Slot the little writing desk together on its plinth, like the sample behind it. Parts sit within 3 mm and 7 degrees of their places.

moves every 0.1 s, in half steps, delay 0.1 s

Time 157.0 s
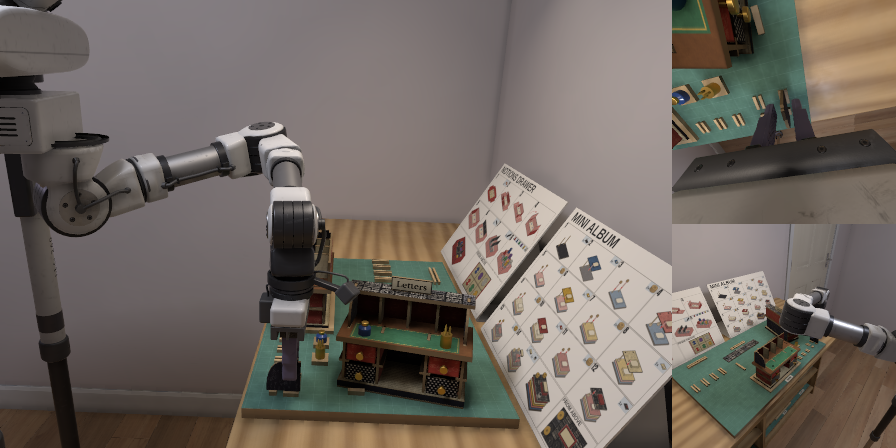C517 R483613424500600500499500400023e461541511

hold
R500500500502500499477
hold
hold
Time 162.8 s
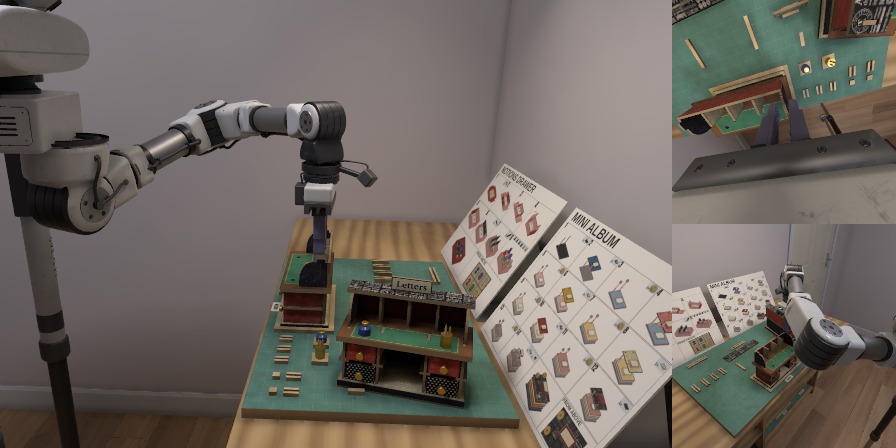C517 R491581475500600500491500400015e429533540

R503498483500538500500
R502512484501538502504
R502516484501540502500
R502516482500540500500
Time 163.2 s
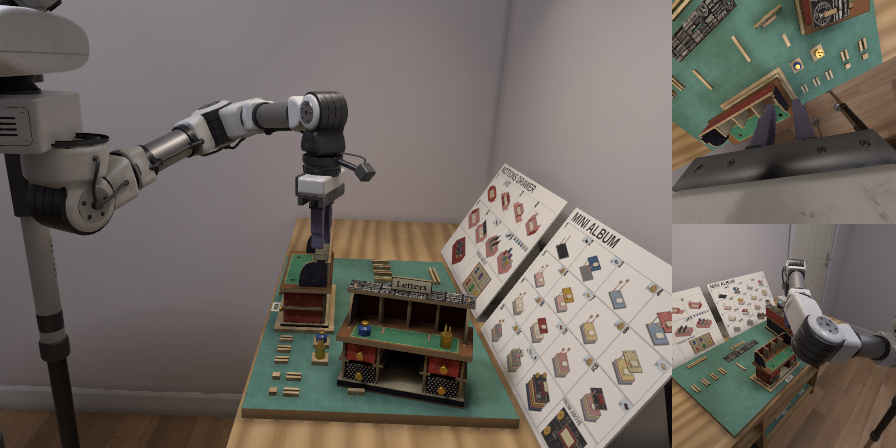C517 R491579472500600500465500406024e432534538

R502516482500538500500
R503516483500538500504
R503516483500538500500
R502516484498538501503
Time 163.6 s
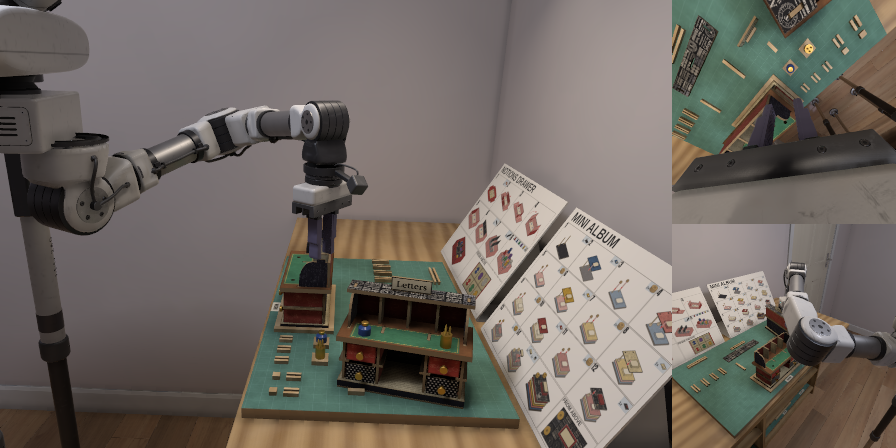C517 R492582468500600500439500420028e436538537

R502514484500538500500
R503518483500538500500
R503526483500538500500
R502548484500536500504
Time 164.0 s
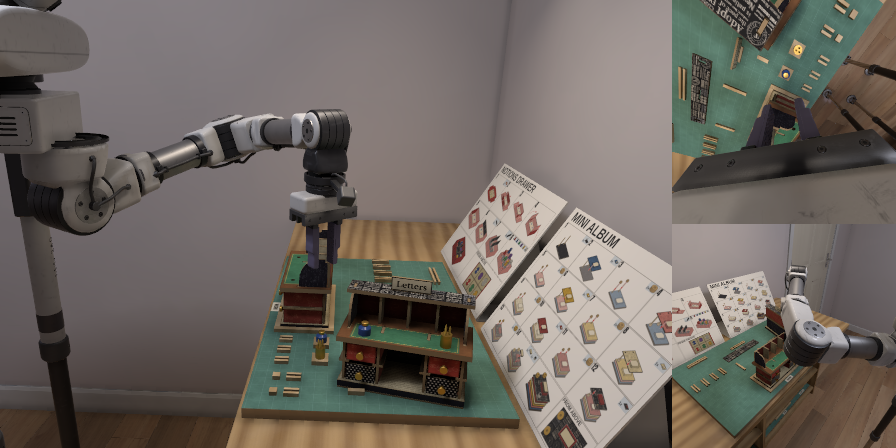C517 R493586465500600500420500441031e439541536

R501578487499532498500
R501596490499522498500
R501598494500512500500
R501582497e502546503
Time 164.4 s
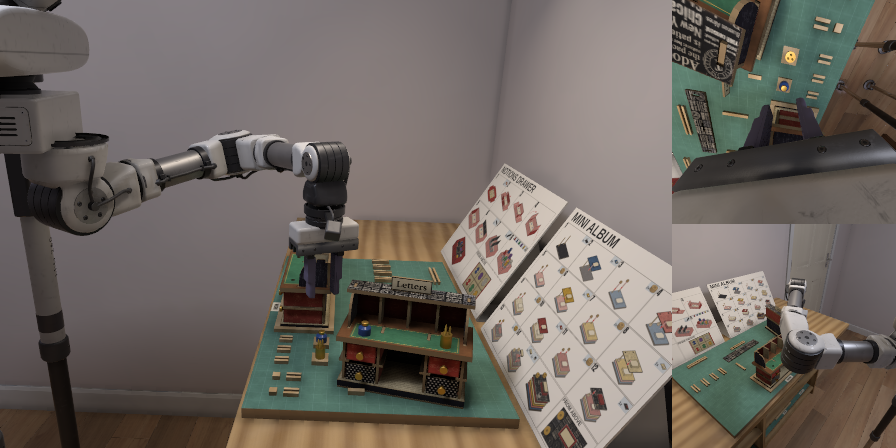C517 R493600462500600500408500460035e441550536

R500556500e501534502
R500530500e498520504
hold
R500504500
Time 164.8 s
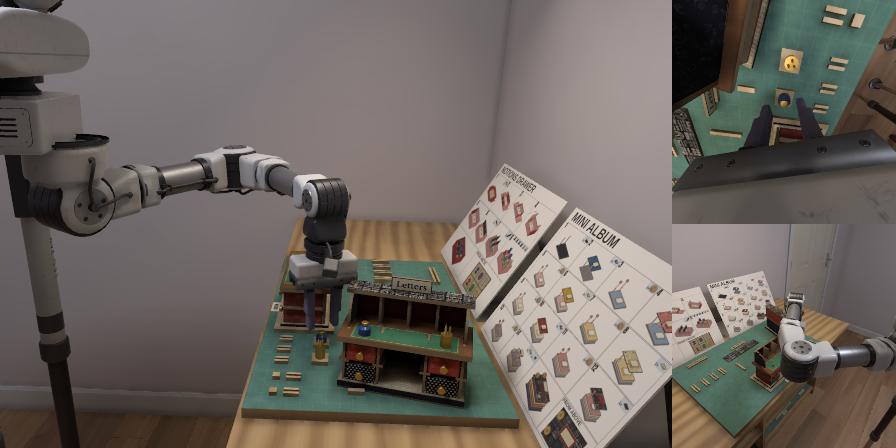C517 R493613462500600500407500462035e442557536

hold
R500500500
R500504500
R500516500
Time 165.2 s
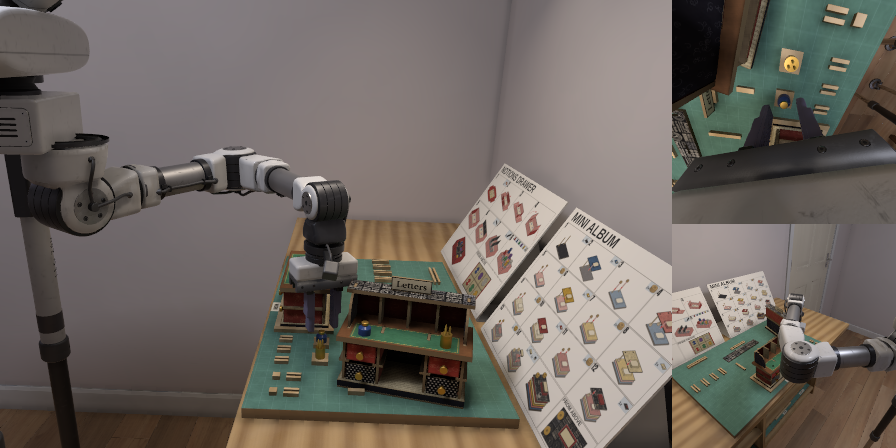C517 R493614462500600500408500462035e442557536

R501526502498500501500
R501528502
R498522501
hold
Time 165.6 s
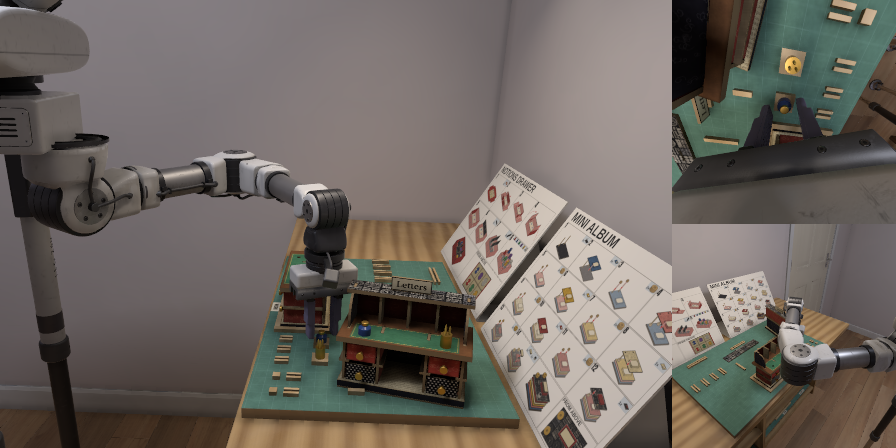C517 R493618462499600499407499462035e442560536

R500502500
hold
R500500500500500500466
hold
hold
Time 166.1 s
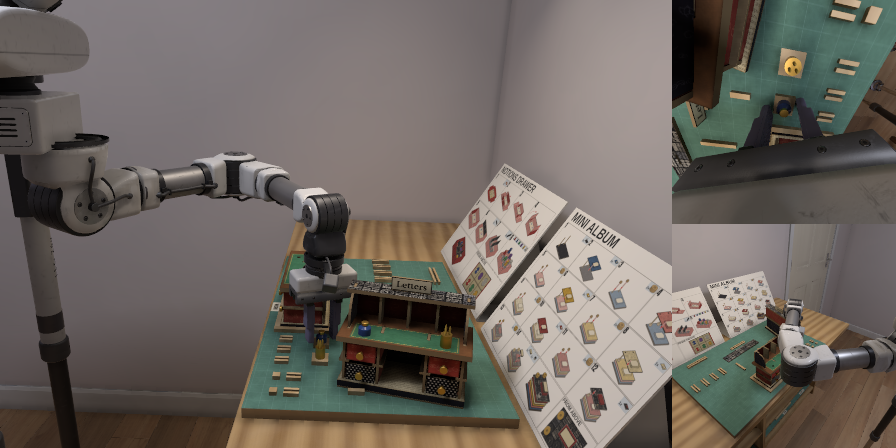C517 R493620462500600499408499462035e441560536

hold
hold
hold
R500494500
R500484500
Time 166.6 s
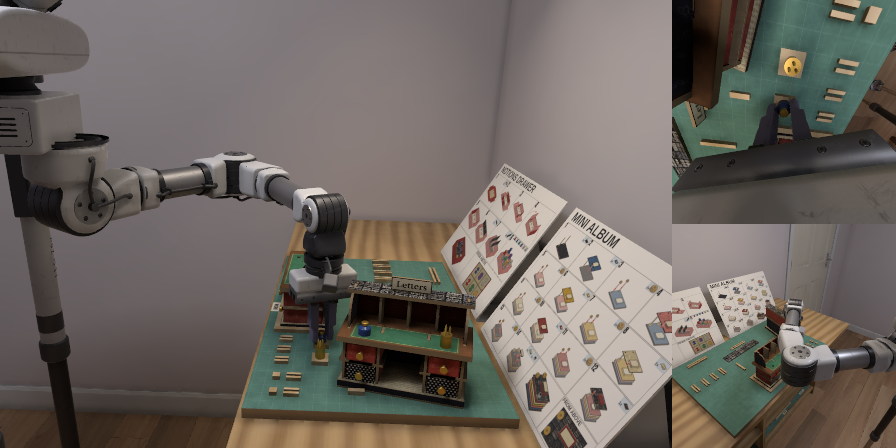C517 R493620462500600499408499462018e441560536

R500462500
R500438500
R501418502
R500404500
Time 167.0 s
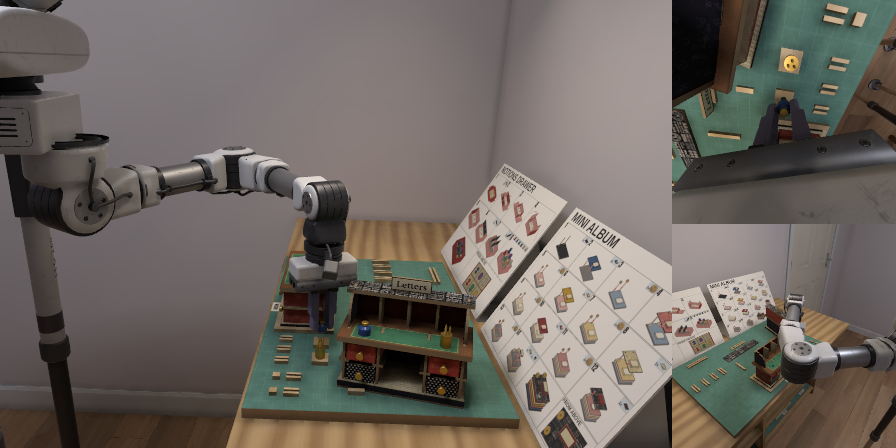C517 R493612462500600499408500462018e441556536

R499398503
R497398507
R494404523e479442504
R489416545e456436517
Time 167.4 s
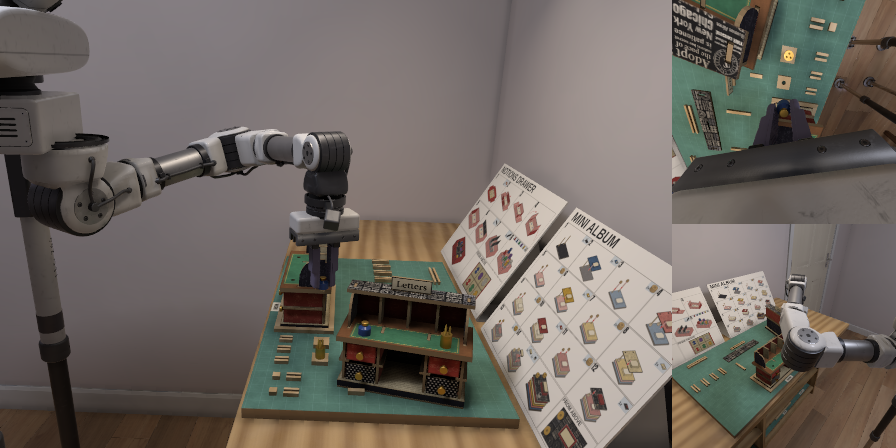C517 R493591463500600499408499462018e441545535

R483440569e440456530
R476468588
R473492597501500502500e420494543
R472506600e414486537
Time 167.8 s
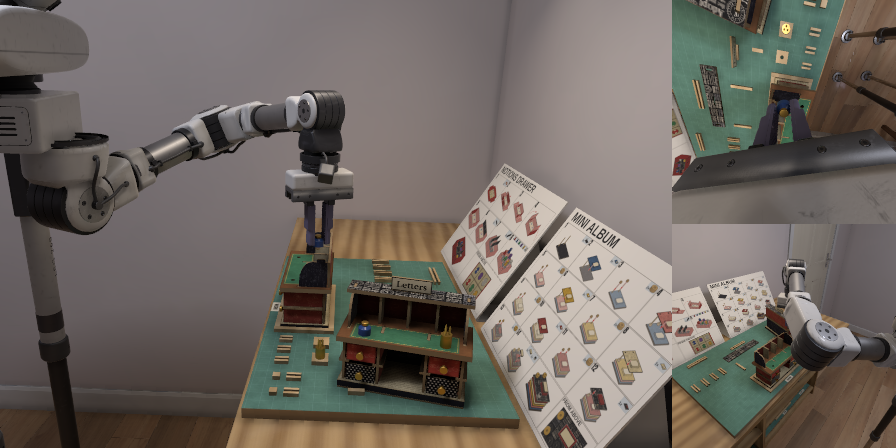C517 R489578476500600499407499462018e429537541

R474514599e417494533
R474518599
R475526596
R475536593
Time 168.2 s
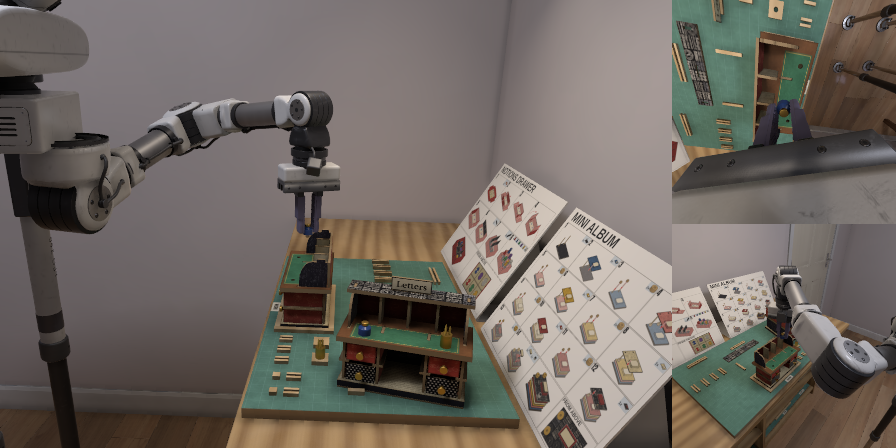C517 R483580497499600499407499462018e411537549

R479550576
R486562552
R494560528
R498544511
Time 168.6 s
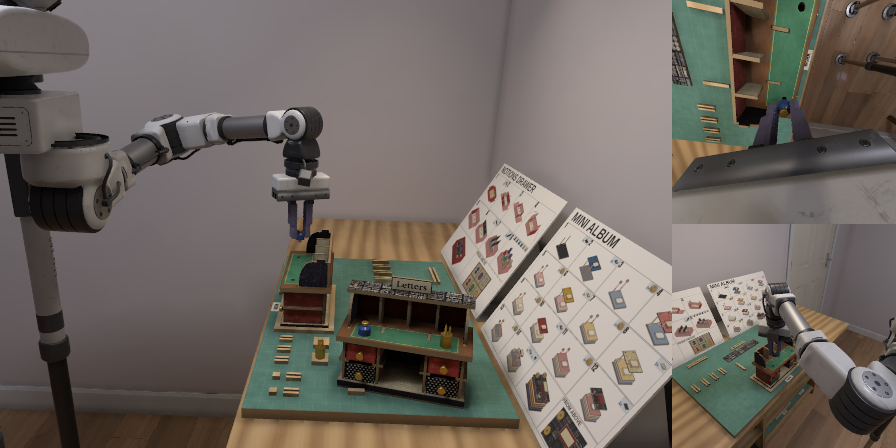C517 R479590513499600499408499462018e400544553

R498524501
R501510497
hold
hold
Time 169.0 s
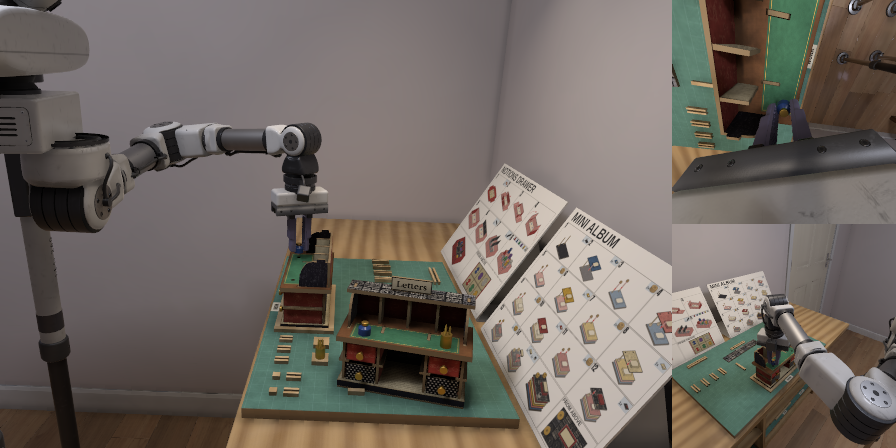C517 R478596514499600500407499462018e398548554

hold
R499502503501502502500
R499504503
R500506500501502502500
R500508500
